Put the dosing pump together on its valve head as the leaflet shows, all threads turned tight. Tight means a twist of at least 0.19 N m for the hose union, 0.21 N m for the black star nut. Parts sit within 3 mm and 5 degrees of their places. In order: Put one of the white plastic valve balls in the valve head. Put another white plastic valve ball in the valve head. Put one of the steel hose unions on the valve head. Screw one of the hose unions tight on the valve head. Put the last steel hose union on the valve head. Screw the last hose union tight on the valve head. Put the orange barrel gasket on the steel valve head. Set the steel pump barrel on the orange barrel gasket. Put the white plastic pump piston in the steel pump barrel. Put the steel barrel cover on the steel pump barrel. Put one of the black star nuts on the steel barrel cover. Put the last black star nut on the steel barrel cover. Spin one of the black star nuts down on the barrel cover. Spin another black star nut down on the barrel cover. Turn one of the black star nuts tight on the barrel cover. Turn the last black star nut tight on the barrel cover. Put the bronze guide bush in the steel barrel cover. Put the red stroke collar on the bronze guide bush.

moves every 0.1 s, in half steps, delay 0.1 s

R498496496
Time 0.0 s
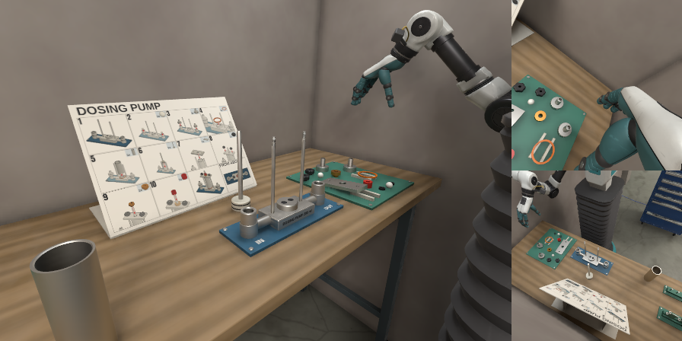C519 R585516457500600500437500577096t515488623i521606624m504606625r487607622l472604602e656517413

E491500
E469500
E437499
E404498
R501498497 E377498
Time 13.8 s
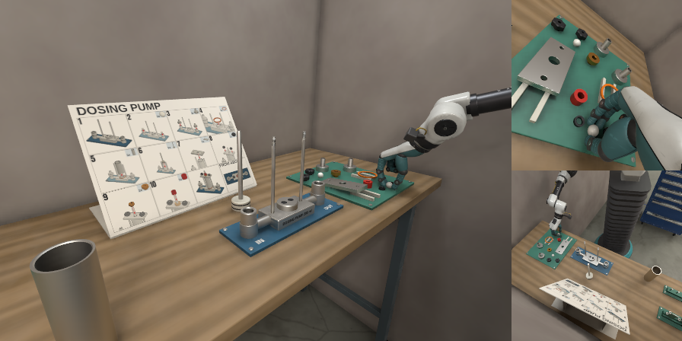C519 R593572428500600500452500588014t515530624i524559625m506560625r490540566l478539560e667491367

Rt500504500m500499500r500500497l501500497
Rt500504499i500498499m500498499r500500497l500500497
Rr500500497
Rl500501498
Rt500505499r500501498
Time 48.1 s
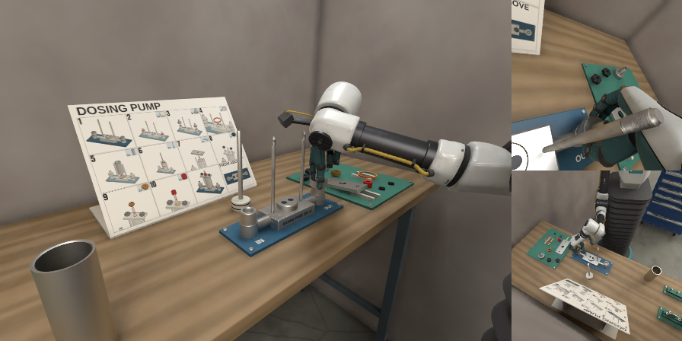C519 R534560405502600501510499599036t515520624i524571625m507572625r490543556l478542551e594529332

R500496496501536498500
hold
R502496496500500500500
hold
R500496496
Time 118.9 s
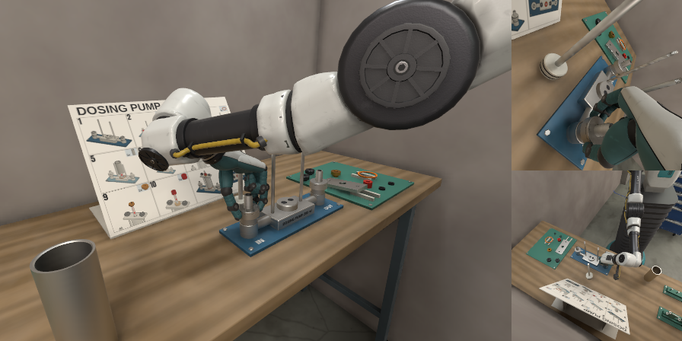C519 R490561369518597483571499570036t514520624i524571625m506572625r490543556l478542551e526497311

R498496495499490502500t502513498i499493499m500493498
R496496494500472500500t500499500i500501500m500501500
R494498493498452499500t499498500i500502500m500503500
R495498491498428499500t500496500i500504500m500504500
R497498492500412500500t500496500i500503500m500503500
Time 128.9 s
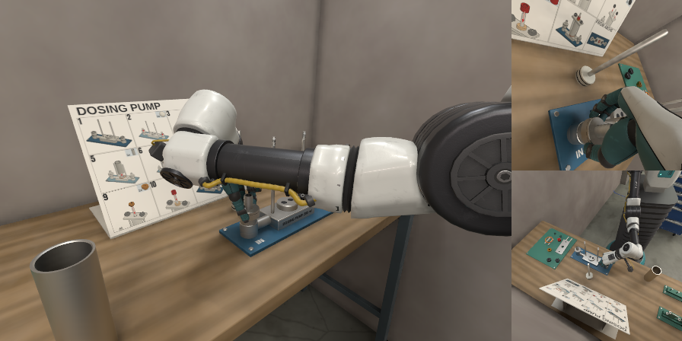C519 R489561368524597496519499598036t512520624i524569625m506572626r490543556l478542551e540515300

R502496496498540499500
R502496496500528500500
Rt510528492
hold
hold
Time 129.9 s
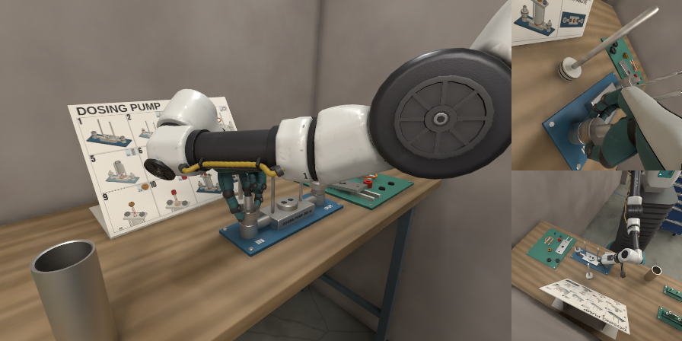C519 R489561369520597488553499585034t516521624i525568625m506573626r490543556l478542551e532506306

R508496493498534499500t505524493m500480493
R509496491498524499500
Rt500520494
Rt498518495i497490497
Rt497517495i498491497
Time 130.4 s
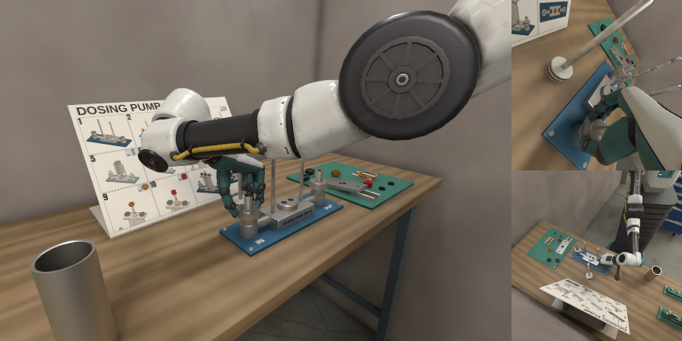C519 R488561370518597485567500574028t522526623i524565625m507573626r490543556l478542551e527499310

hold
Rt498509498i499496499m499490497
Rt501500500i499500500m500499500
Rt500498500i500502500m500502500
Rt500496500i499504500m500504500
Rt497492500i500509500m500506499r500499502l500499501
Rt493491501i499509500m499505499r500497503l501497503
Rt492492501i498508500m499501500r500498506l500499504
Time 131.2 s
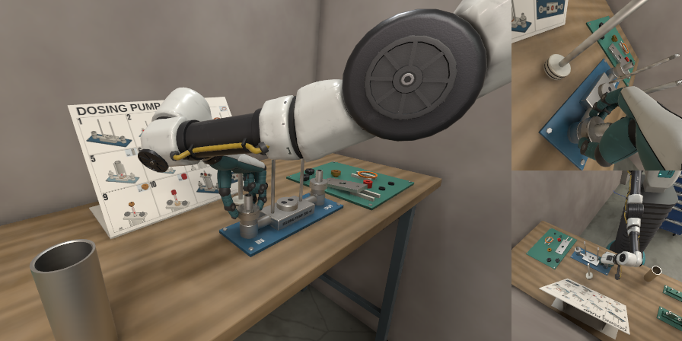C519 R489561368518597484568499573040t523521623i525573625m507578626r490542556l478542551e527499310

Rt495497501i498503500m499498500r500499504l500499503
Rt498500500i499499500m500498500l501499505
Rr500500502
Rr500500502l501500504
Rr500500502l500500502
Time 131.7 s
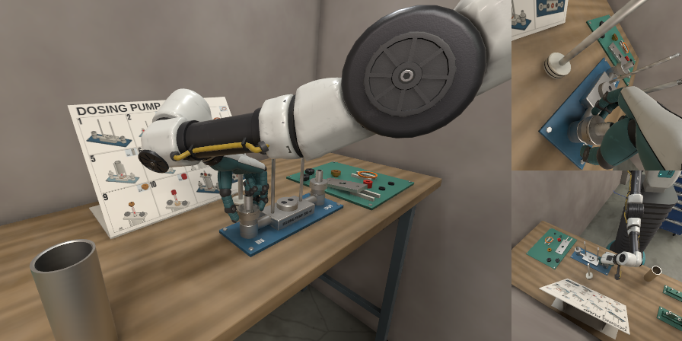C519 R489561368518597483568500573049t516515624i523579625m506579626r490540562l479539557e527499310

Rr500500502
Rr500500502
Rt499500500r500500502
hold
hold
R500494496
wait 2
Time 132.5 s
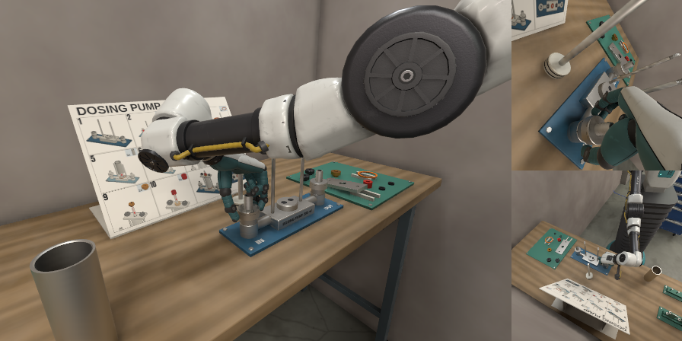C519 R489561368518597483568500573048t515515624i523578625m506579626r490540566l479539559e527499310

hold
R497478501502496501500
R491456505502492501500
R484430517504484500500
R481412529504476500500
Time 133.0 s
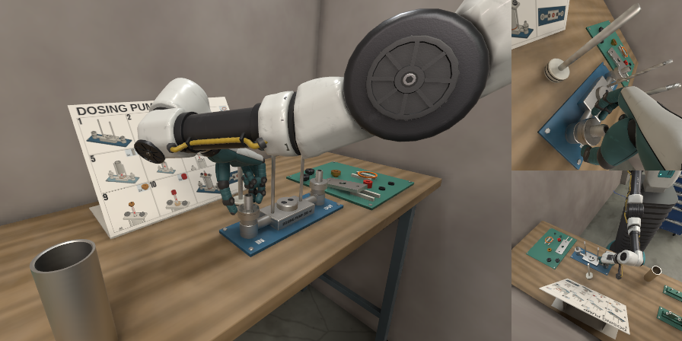C519 R488556369518597485565499576048t515515624i523578625m506579626r490540566l479539559e527499310

R486400546506470501500
R498400558508468501500
R519408570510470502500
R539418575509470504500
R557432578509472504500
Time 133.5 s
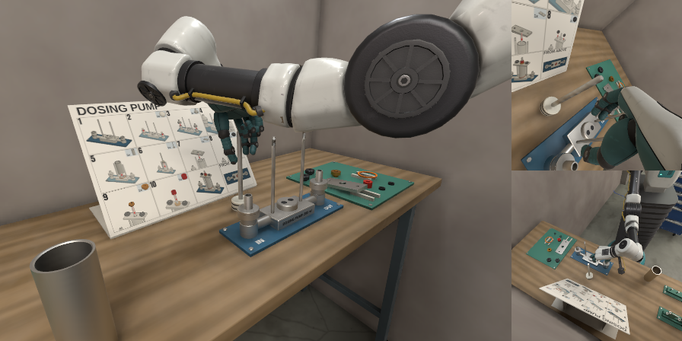C519 R487533384520598496544495590048t515515624i523578625m506579626r490540566l479539559e529499313

R568448577508474506500
R581464574508476506500
R591476570508476506500
R598492564506476505500
R604506560506476505500
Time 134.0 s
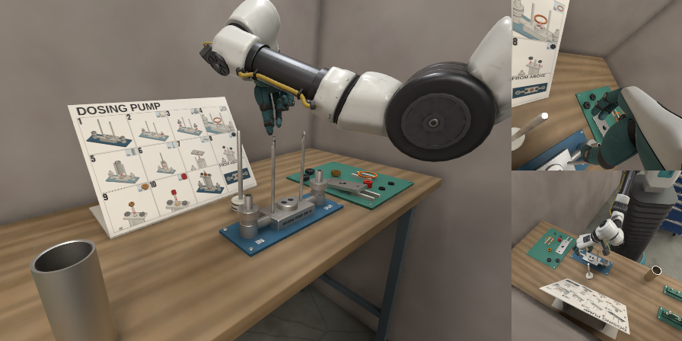C519 R506524403515599506523490597048t515515624i523578625m506579626r490540566l479539559e546507324

R604520551505476504500
R603534544504476506500
R598548536502476505500
R591562526502478505500
R576574517503480503500
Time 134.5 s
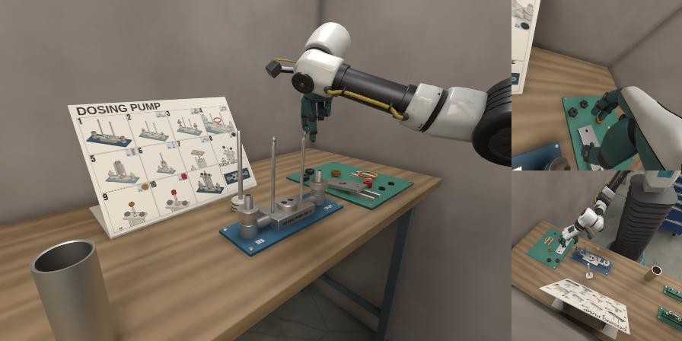C519 R532533416509599512503488599048t515515624i523578625m506579626r490540566l479539559e583512336

R559580509501484503500
R536570503501490503500
R515552500
R503526499500498500500
hold
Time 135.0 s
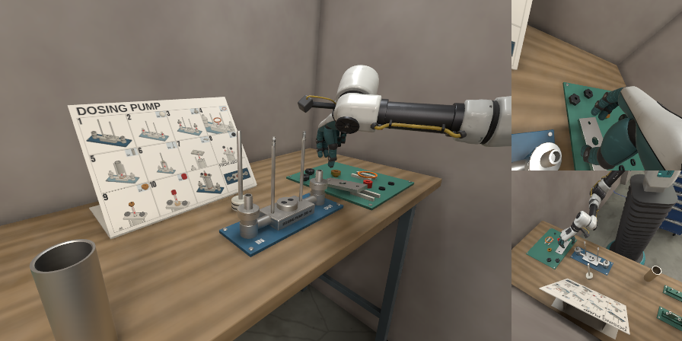C519 R542549418505599513494487599048t515515624i523578625m506579626r490540566l479539559e604510335

hold
R501498498
hold
Ri500501500m500499499
Rt500494501i498508501m499489495
Rt500484501i495518501m499474480
Rt500478500i494520500m500469462
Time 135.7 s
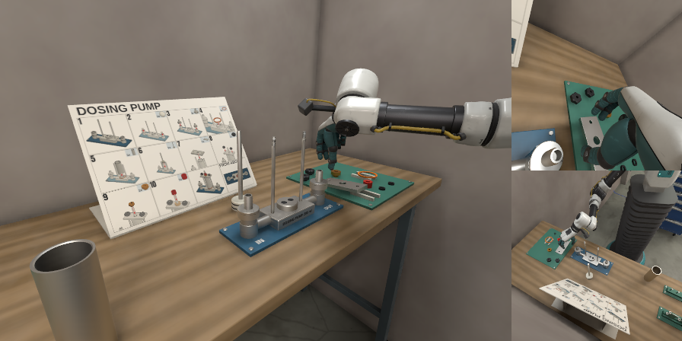C519 R543550418505599513493487599049t515514625i523581626m506575624r490540566l479539559e604510335

Rt500480498i494518497m500478458
Rt500488497m501491471
Rm501499489
Rm500500496
Rm500500498
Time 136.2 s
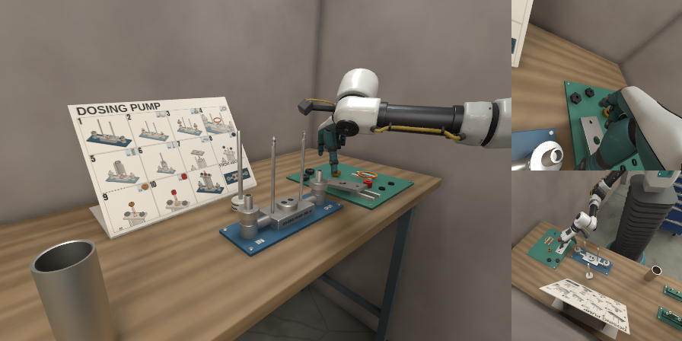C519 R543550418505599513493487599069t515489623i516603625m506544576r490540566l479539559e604511335

hold
hold
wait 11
R505484504502496501500t500516502i499491501
R513472510504492502500t500518502i499488501
R528474526507486503500t500516501i500490500
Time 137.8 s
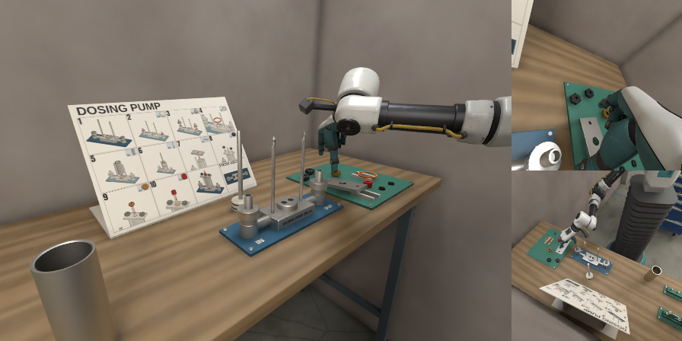C519 R543549419505599514491486599059t515496624i515597626m506544574r490540566l479539559e605510335

R540490538506482507500t500512500
R551514547502480505500t500512500i500493499
R552532545499480506500t500513500i500489500
R540540533498484504500t500511500i500488500
R525534518499488502500t500509500i500489500
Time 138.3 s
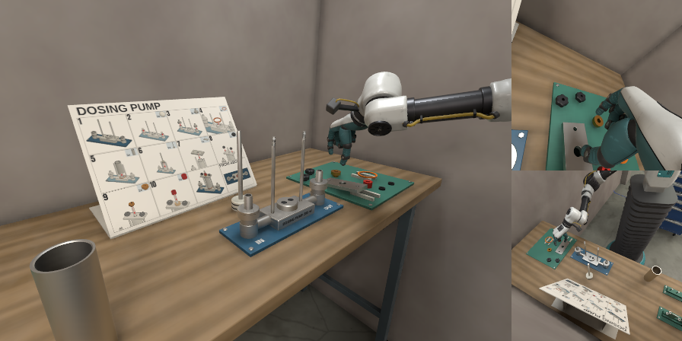C519 R553550428499599516478484596034t515515625i515584626m506544574r490540566l479539559e618497342

R508518506t500508500i500488500
Rt500509500i500488500
Rt500509500i500488500
Rt501508498i501491498m500500499r500500499
Rt500503500i500495500m500500501r500500501
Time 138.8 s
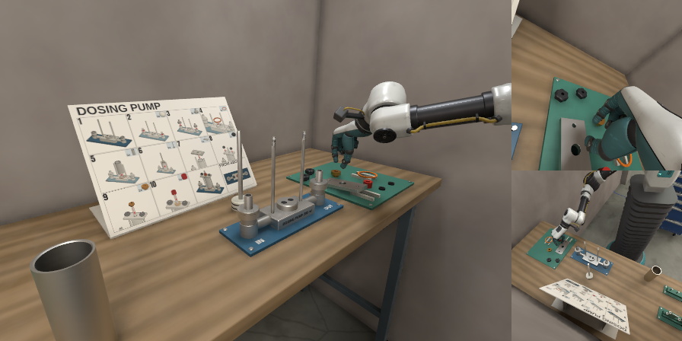C519 R556555431497599516473484595008t515530625i515564626m506543574r490540566l479539559e619497341

Rt501507498i501491498m500500499r500500499l500500499
Rt500499501i500500501m500500501r500500501l501500500 B498499500
Rt501507498i501492498m500500499r500500499l500500499 B494495500
Rt499497501i499504501m500500501r500500501l500500501 B488488500
B482482501
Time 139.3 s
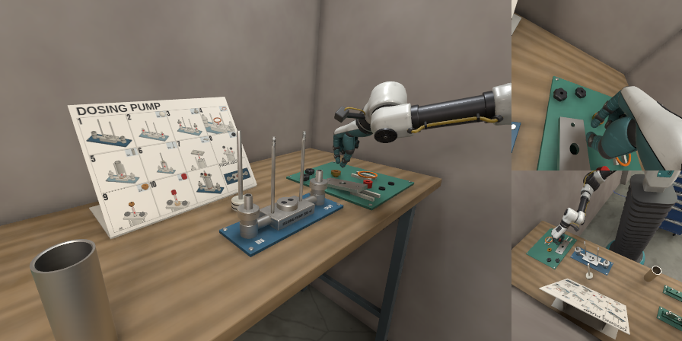C519 R557555431498599516473484595000t516537623i516556624m506543574r490540566l479539559e620497341

B477478501
B475477501
Rt500499500i500501500 B474476500
B475477500
B478480501
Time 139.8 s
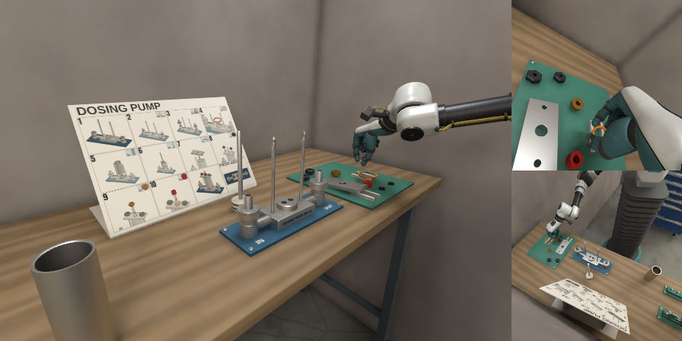C519 R575555436497599516473484595005t515532624i516561625m506544575r490540566l478539560e636497346

B483484501
B489489500
hold
hold
hold
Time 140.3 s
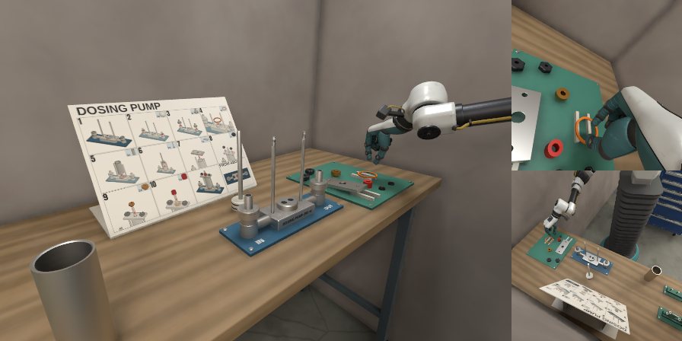C519 R584555439497599516473484595005t515532624i516561625m506544575r490540566l478539560e646498349

hold
hold
hold
hold
hold
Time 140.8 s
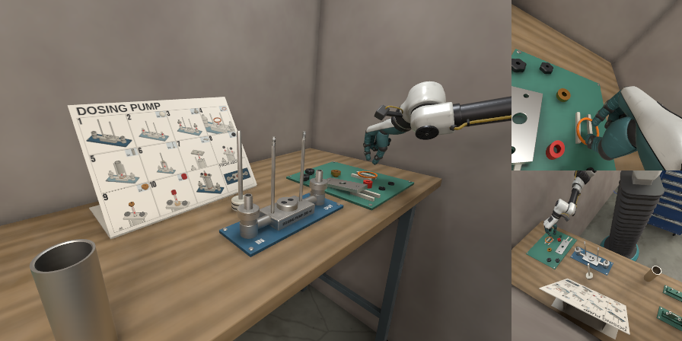C519 R583555439497599516473484595005t515532624i516561625m506544575r490540566l478539560e646497349

hold
R502484501500498500500
R510476507498496499500
R519486515499494502500
R524510520503492503500
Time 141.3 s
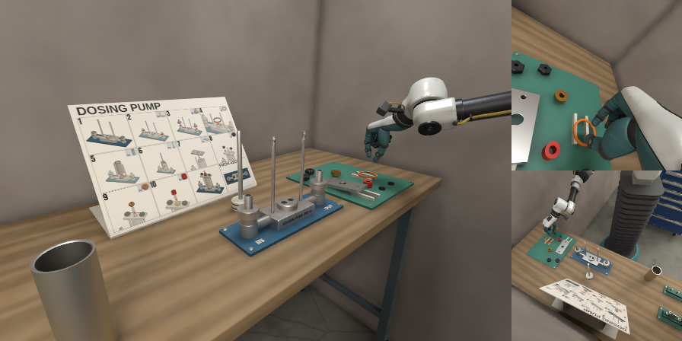C519 R584553440497599515471484595005t515532624i516561625m506544575r490540566l478539560e648495351

R519530515503492503500
R510536507502492501500
R502524501500496500500
hold
hold
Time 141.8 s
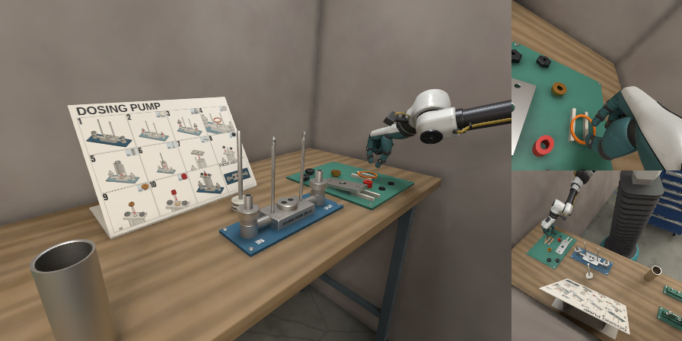C519 R587560443494599516467483593005t515532624i516561625m506544575r490540566l478539560e647497350

hold
R505516498
R507536499
R504546495
R500540496
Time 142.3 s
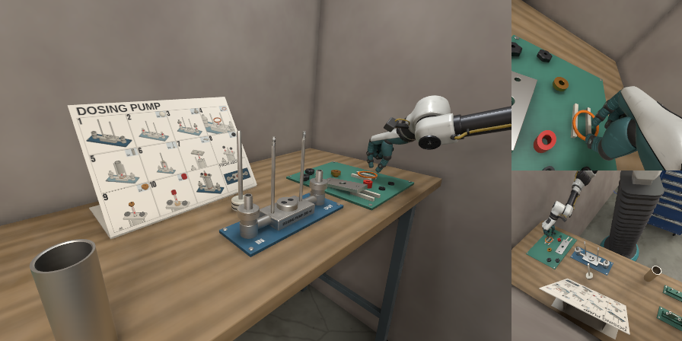C519 R588564443494599516467483593005t515532624i516561625m506544575r490540566l478539560e645499348

R499530497
R499522497
R499510497
hold
hold
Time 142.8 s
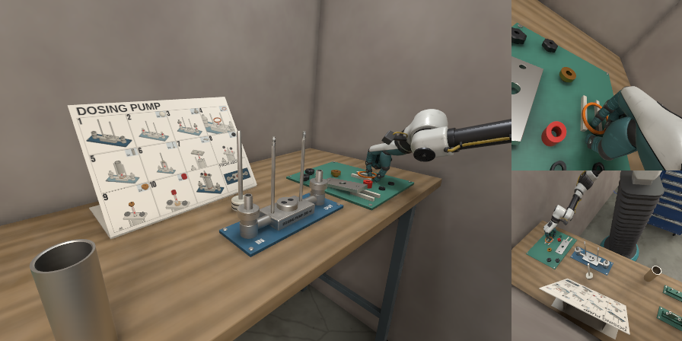C519 R588571443494599516467483593005t515532624i516561625m506544575r490540566l478539560e640505346

hold
Rt500505500i500496500
hold
Rt500505500i500495500
Rt500504500i500495500
Rt500504500i500495500
Rt500504500i501494500
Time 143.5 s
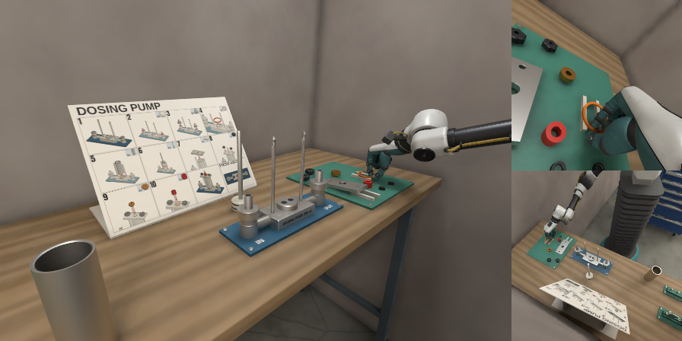C519 R588571443494599516467483593000t515538624i516556626m506544575r490540566l478539560e639505346

Rt501503499i501496499m500500499r500500499l500500499
Rt501507497i501492496m500500497r500500497l501500497
R501494498i501494497
R499486497t501511497i501493497m500500497r500500497l501501497
R499478497i501492498m500500497r500500497l501500497
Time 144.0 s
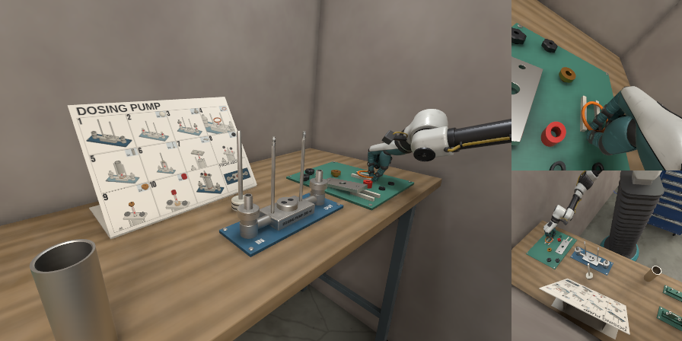C519 R588571443494599516467483593000t515538624i516553625m506544572r490540564l479539558e640505346

R499474497t501509498m500500497r500500497
R500474496i502490497m500500497r500500497l500500498
R499474497
R499478497m500500497r500501498l500501498
hold
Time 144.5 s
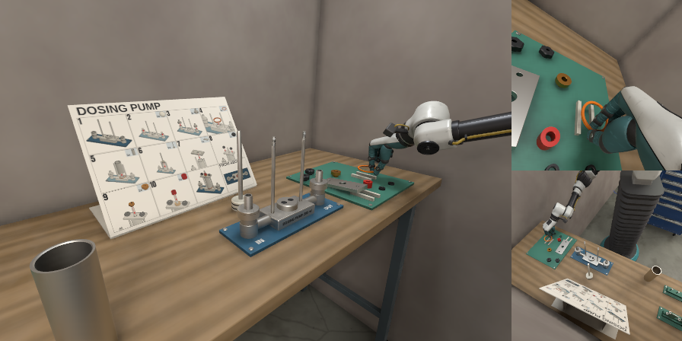C519 R588566443494599516467483593000t515539625i517554626m506544568r490540560l479539554e643501347

hold
Rm500501498r499501499l500501499
hold
R499494497
R499484497t502509497r500501499
R499472497
R493470490
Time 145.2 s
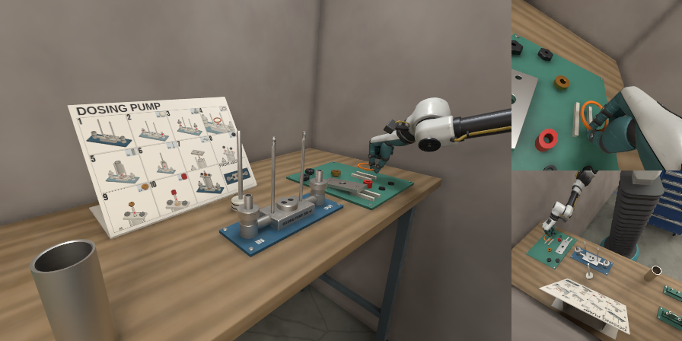C519 R588564443494599516467483593000t515539625i517554626m506545564r490541558l479541552e645500348

R489476482498502499500
R476480465
R467480452496504498500
R458480437496506498500
R455480429494508499500
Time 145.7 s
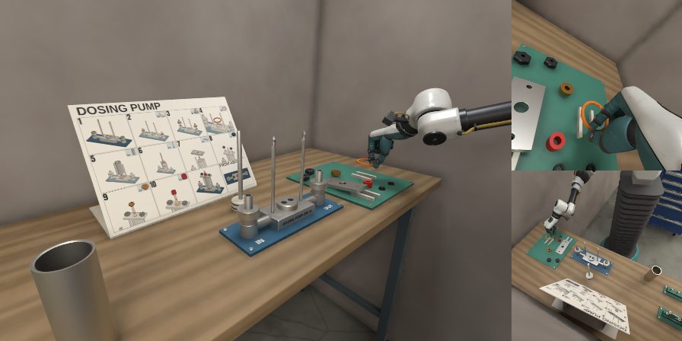C519 R584559437495599515468484593000t515539625i517554626m506545564r490542557l479541552e648497349

R452482423494508499500
R452484423496508498500
R450484422496508498500
R450484422496508498500
R448486421496508500500
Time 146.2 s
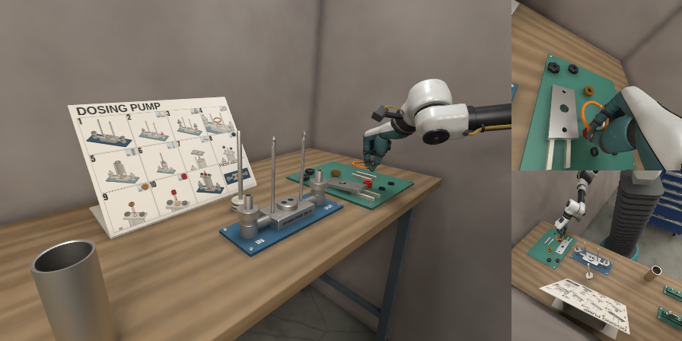C519 R573555419497599512475488596000t515539625i517554626m506545564r490542557l479541552e647503343

R449488424496508498500
R449488424495508498500
R448488426495508498500
R446490425496508500500
R444490424496508500500
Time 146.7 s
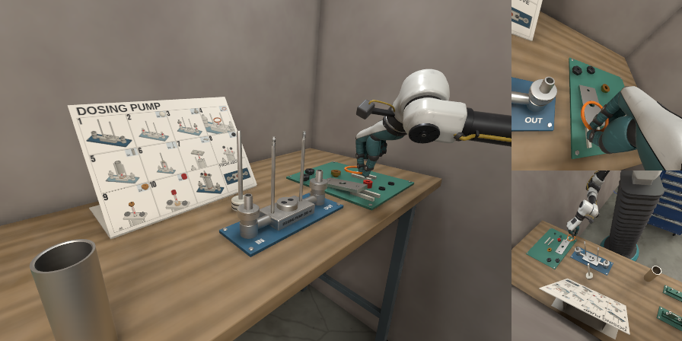C519 R560552400499600508482492598000t515539625i517554626m506545564r490542557l479541552e634519330

R443490428496508498500
R440492429496508498500
R437494432496508498500
R434496437496508500500
R429498443497510501500
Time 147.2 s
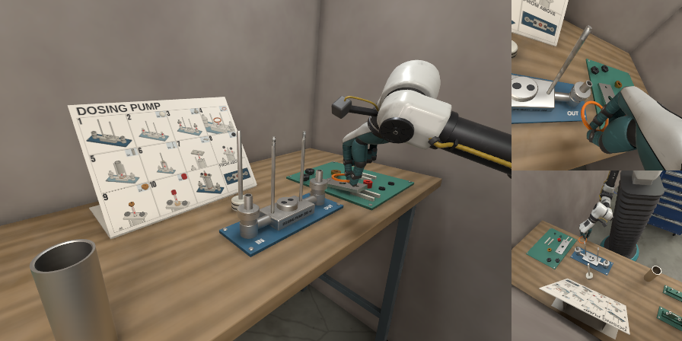C519 R546551382500600505489495599000t515539625i517554626m506545564r490542557l479541552e611529311

R428502452496510500500
R427502467496508498500
R431504482496508498500
R435508499497506501500
R438512511497506501500
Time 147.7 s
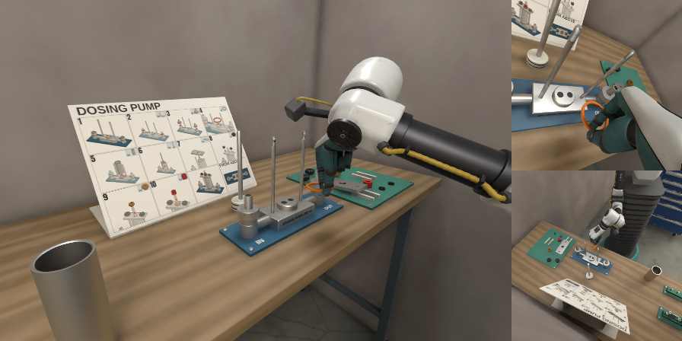C519 R528551372501600502497498600000t515539625i517554626m506545564r490542557l479541552e590527300

R445514525497504501500
R449514534497504501500
R464514532t503509497
R477512522
R491508511
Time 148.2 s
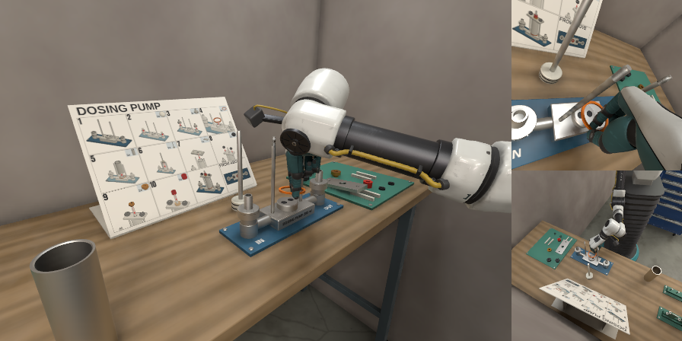C519 R514556378500600499501501600000t515539625i517554626m506545564r490542557l479541552e578522306

hold
hold
hold
R502498496499492497500
R501504498500484496500
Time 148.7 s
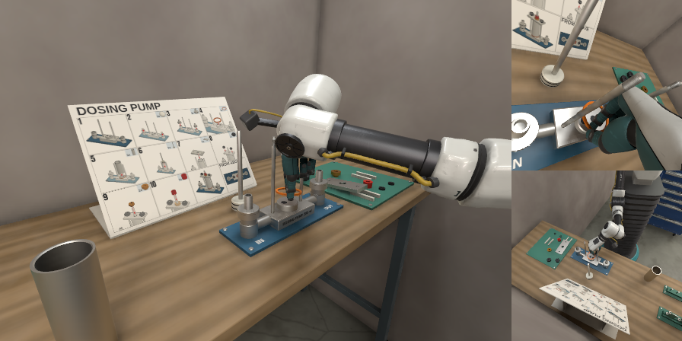C519 R513557380500600499500501600000t517539625i517554626m506545564r490542557l479541552e577521308

R503510499501480494500
R503516497500482496500
R502518496499488497500
R502516496
hold
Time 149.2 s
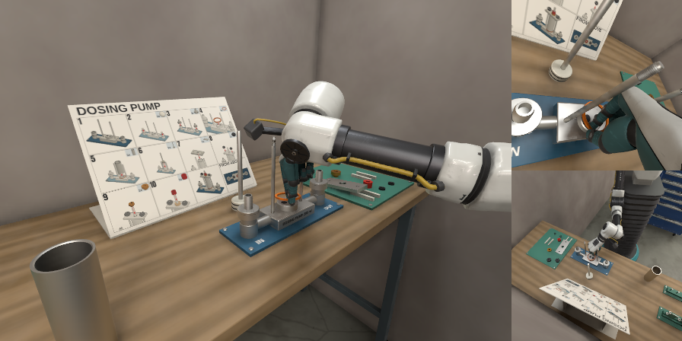C519 R513561380504600499487501599000t517539625i517554626m506545564r490542557l479541552e579522308

R501500498
hold
Rt501509497
hold
Rt500505499i500496499
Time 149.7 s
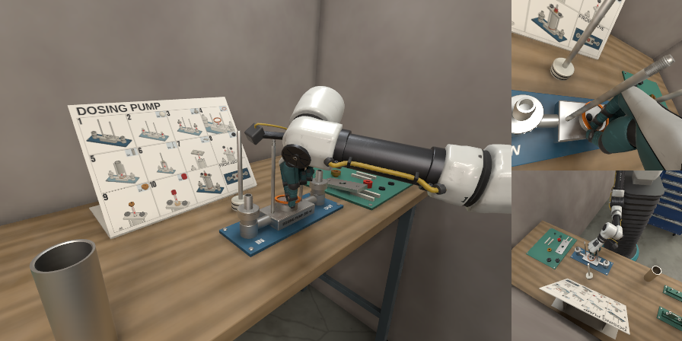C519 R513562380504600499487502599000t516539625i517553626m506545564r490542557l479541552e579522308

Rt501500500i500501500
Rt500498500i500502500
Rt501496500i500504500
R499488497t500495499i499507499m500499502r500500502l500500502
R499468497t499496499i499507499m500499505l500499502
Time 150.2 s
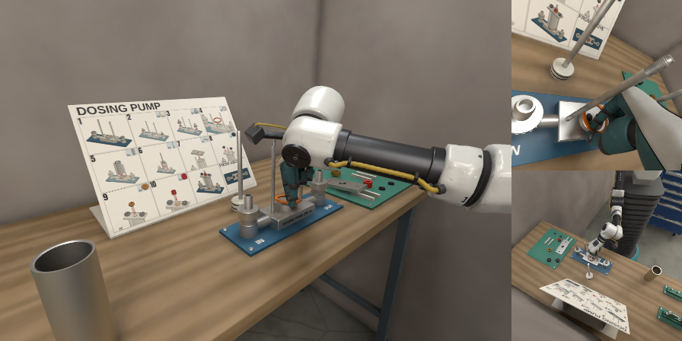C519 R514562380504600499487502599000t516536625i517555626m506545564r490542557l479541552e579522308

R499438497t499499500m500500504r500499506l500498505
R502410496i499501500m500500504
R502394496t499501500m500501503r500499505l501499504
R501390498m500500502r500499503
R501404498i500499500m500500502r500500502l501500502
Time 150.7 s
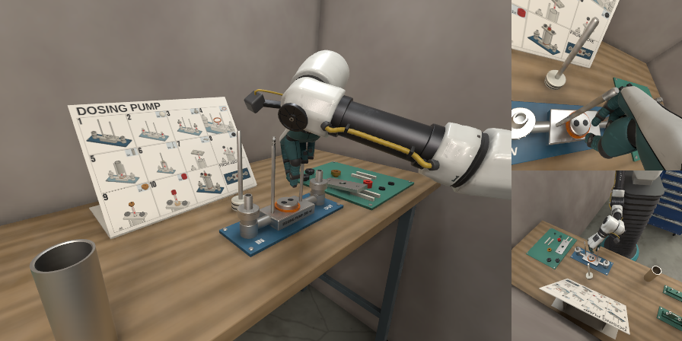C519 R513546380504600499487501599004t516533625i515561625m506544570r490541564l478539558e577520309

R501426498m500500502r500500501l500500501
R501456498m500500502
R501478498m500500502
R502492496
hold
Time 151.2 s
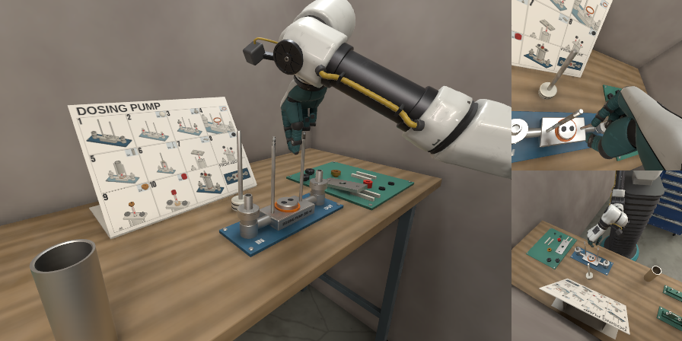C519 R513531380504600499487502599003t515534624i516560625m506544573r490540566l479539559e572517312

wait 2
Rt500495501i500507502m500499504
Rt499482503i501521503m499504523
Rt500467502i504533502m497528544
Rt500462498i507535498m498548545
Rt501471496i506525496m500556527
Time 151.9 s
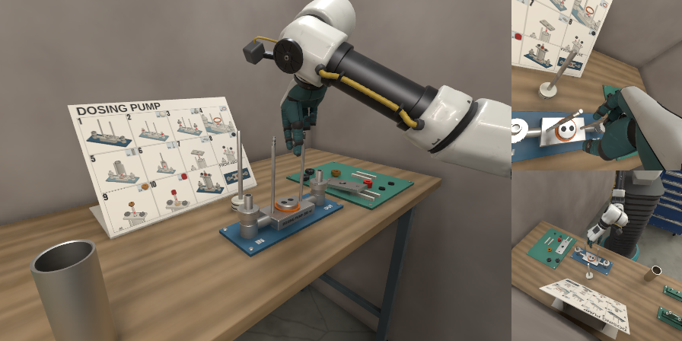C519 R513531380504600499487502599033t514516627i517581629m505549599r490540566l479539559e572517312

Ri505513497m503533507
Rm502519499
hold
hold
hold
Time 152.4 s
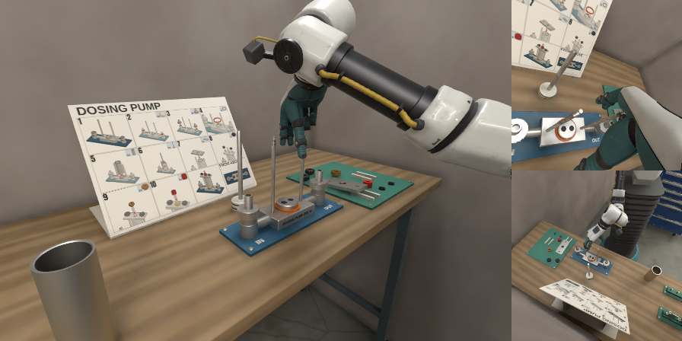C519 R513531380504600499487502599096t515488623i524604625m506605625r490540566l479539559e572517312

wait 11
R488484492500496500500t500514501i500491500m500490500
R473472488500492500500t500516501i500488500m500488500
R448462479498484499500t500510501i500488500m500488500
R427462471496476500500t500504500i500496500m500495500
R407460464496468500500i500498500m500495500
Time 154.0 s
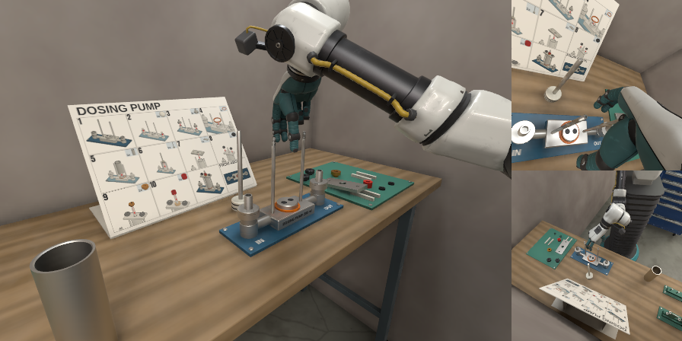C519 R508527378504600499481502598077t515502624i524592625m506595625r490540566l479539559e567514311

R400464459496462500500t500506500i500498500m500499500
R394470452496458500500t500501500i500499500m500498500
R393480449495456502500
R397496446497454503500
R398510445498454504500
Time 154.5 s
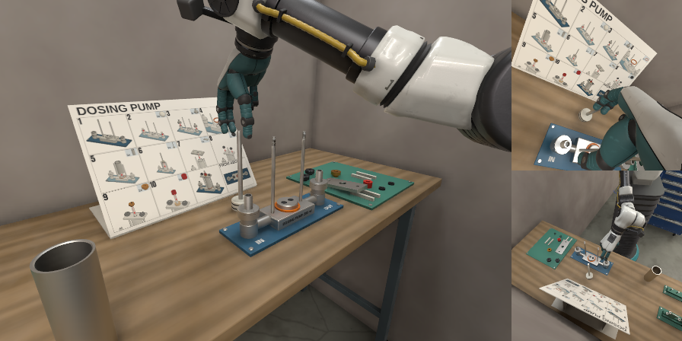C519 R483520368506600496451507587071t515504624i524590625m506591625r490540566l479539559e553502308

R401522442500458504500
R403532443502460505500
R412538447503464508500
R425538453503472508500
R448534465502482505500
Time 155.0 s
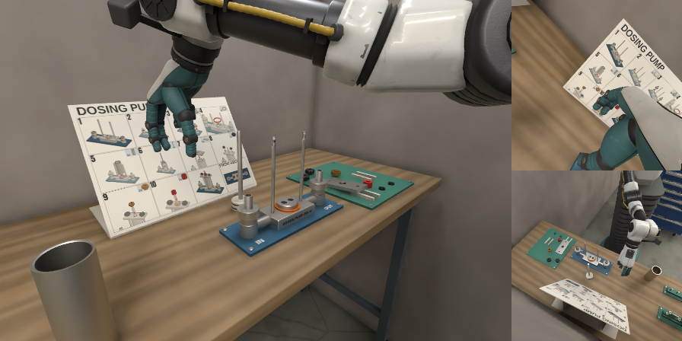C519 R458526355504600498423505563072t515504624i524590625m506591625r490540566l479539559e544491305

R466526478500488504500
R485514489
R498504495501498503500
hold
hold
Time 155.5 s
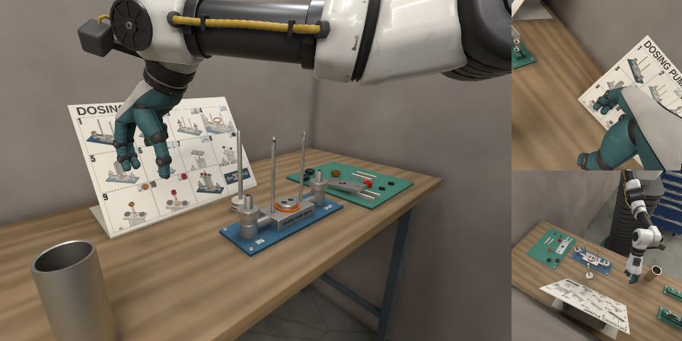C519 R450532350502600499417502555072t515504624i524590625m506591625r490540566l479539559e542487304

hold
B499498504
B496494516
R503496499 B491487533
B487480549
